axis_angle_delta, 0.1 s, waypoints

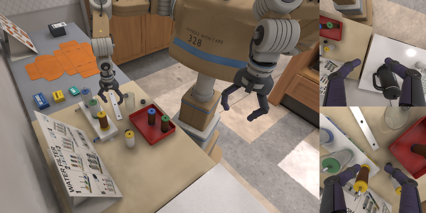R 398 -328 163, -1 1 -100, -42 91 1, 53, tips 0 -35 145, 0 34 146. L 406 237 462, 0 0 -100, -1 100 0, 54, tips 0 35 146, 0 -35 147. Base. Camera 871 255 888, -58 -37 -72, -56 82 4

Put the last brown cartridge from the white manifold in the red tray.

right position: 6.5 0.1 0.2; rotation: -0.22 -0.50 0.84 1.0; gripper: 5.2; thumb: 0.0 0.0 0.1; index: 0.0 0.1 0.1
left position: -0.1 0.0 0.0; rotation: -0.22 -0.97 0.07 0.3; gripper: 5.4; thumb: 0.0 0.0 0.0; index: 0.0 -0.1 0.0
